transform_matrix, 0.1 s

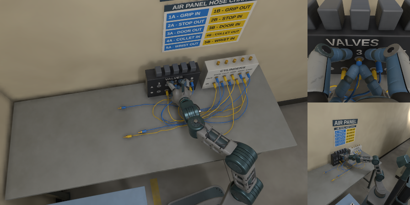R 753 -11 135, 87 -13 -48, -44 -65 -62, 23, tips 0 -31 156, 30 0 156, 0 11 148, -11 0 148. Base. Camera 176 332 1226, 43 -16 -89, -33 -94 1
matrix: 0.234 -0.444 0.865 0.753 -0.747 -0.651 -0.132 -0.011 0.622 -0.616 -0.484 0.135; gripper: 0.023; thumb: 0.000 -0.031 0.156; index: 0.030 0.000 0.156; middle: 0.000 0.011 0.148; ring: -0.011 0.000 0.148
base: 0.000 0.000 0.000

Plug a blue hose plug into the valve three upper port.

matrix: 0.233 -0.446 0.864 0.756 -0.749 -0.649 -0.133 -0.012 0.620 -0.616 -0.485 0.135; thumb: 0.000 -0.024 0.155; index: 0.017 0.000 0.153; middle: 0.000 0.015 0.153; ring: -0.016 0.000 0.154
